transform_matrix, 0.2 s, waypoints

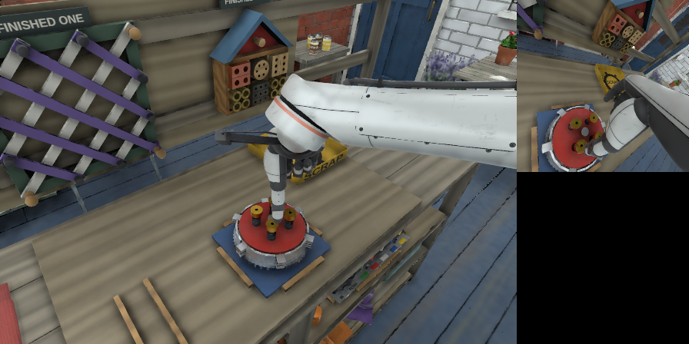R 593 28 161, 0 -1 -100, 73 -68 0, 80, tips 22 -4 177, 21 134 178, 8 62 106, -14 57 94, -30 55 85. Base. Camera 238 390 614, 59 -51 -63, -63 -77 3
matrix: 0.683 0.730 -0.003 0.593 0.730 -0.683 -0.006 0.028 -0.006 0.002 -1.000 0.161; gripper: 0.080; thumb: 0.022 -0.004 0.177; index: 0.021 0.134 0.178; middle: 0.008 0.062 0.106; ring: -0.014 0.057 0.094; little: -0.030 0.055 0.085
base: 0.000 0.000 0.000

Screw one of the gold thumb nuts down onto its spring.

matrix: 0.302 0.953 -0.001 0.576 0.953 -0.302 0.004 0.018 0.004 -0.003 -1.000 0.161; gripper: 0.064; thumb: 0.022 0.008 0.177; index: 0.021 0.124 0.178; little: -0.030 0.055 0.084
